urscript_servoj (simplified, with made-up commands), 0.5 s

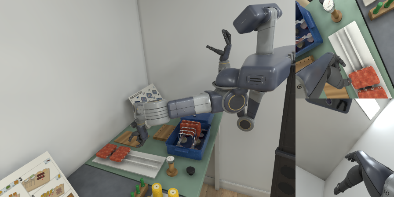R joints -35 19 25 133 -8 25 13, 334 -154 630, 66 14 74, -69 -27 67, 96, tips 15 -12 123, 21 106 124, 4 106 125, -13 107 122, -28 104 102. L joints 54 89 -106 74 87 -66 -125, 566 389 112, 62 37 -69, 56 41 72, 26, tips 15 -18 125, 15 -75 126, 7 -44 75, -10 -40 66, -21 -39 60. Torso joints 684. Base. Camera -214 872 694, 73 -60 -33, -66 -74 -13
right: servoj([-0.6055, 0.3281, 0.4284, 2.3163, -0.1452, 0.4349, 0.2216])
right: rq_move(0)
right: set_thumb([0.015, -0.012, 0.123])
right: set_index([0.021, 0.106, 0.124])
right: set_middle([0.004, 0.106, 0.125])
right: set_ring([-0.013, 0.107, 0.122])
right: set_little([-0.028, 0.104, 0.102])
left: servoj([0.9351, 1.5491, -1.8563, 1.2871, 1.5215, -1.1568, -2.1760])
left: rq_move(186)
left: set_thumb([0.015, -0.018, 0.125])
left: set_index([0.015, -0.075, 0.126])
left: set_middle([0.007, -0.044, 0.075])
left: set_ring([-0.010, -0.040, 0.066])
left: set_little([-0.021, -0.039, 0.060])
set_torso([0.684])
set_base([0.000, 0.000, 0.0000])

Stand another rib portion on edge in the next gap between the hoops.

right: servoj([-0.6111, 0.3186, 0.4351, 2.3148, -0.1373, 0.4456, 0.2156])
left: servoj([0.9791, 1.4963, -1.9234, 1.2221, 1.4136, -0.9861, -2.3977])
left: set_middle([0.006, -0.044, 0.075])
left: set_little([-0.021, -0.039, 0.059])
set_torso([0.686])
set_base([0.000, 0.000, 0.0001])
